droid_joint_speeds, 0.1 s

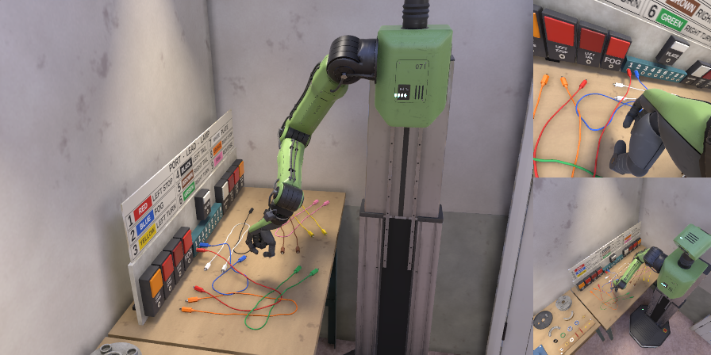R joints -32 31 111 -90 135, 207 -396 102, 19 6 -98, -46 -88 -14, 13, tips 17 28 106, 18 67 108, 7 43 74, -10 40 66. Torso joints 938. Base. Camera 1391 -20 877, -89 -26 -39, -26 96 -4

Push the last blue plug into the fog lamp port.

[-0.12, 0.07, -0.04, 0.04, 0.00, 0.86, 0.000, 0.000, 0.000, 0.000, 0.000, 0.000, 0.000, 0.000, 0.000, 0.000, 0.000, 0.000, 0.000, 0.000, 0.000, 0.00]
